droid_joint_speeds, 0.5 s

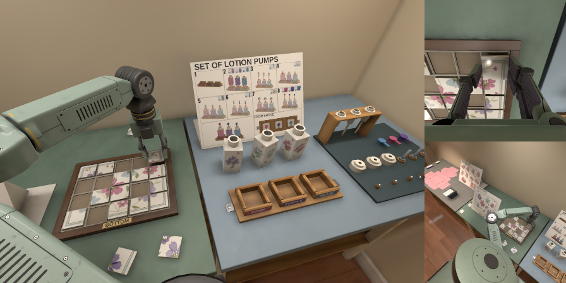R joints -60 108 90 102 72 87 -43, 719 60 49, 0 0 -100, 2 -100 0, 47. Torso joints 597. Base. Camera 237 -19 513, 72 -17 -68, -23 -97 0

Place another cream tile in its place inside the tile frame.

[0.01, -0.03, 0.04, 0.01, 0.04, -0.04, -0.01, 0.64, 0.000, 0.000, 0.000, 0.000]
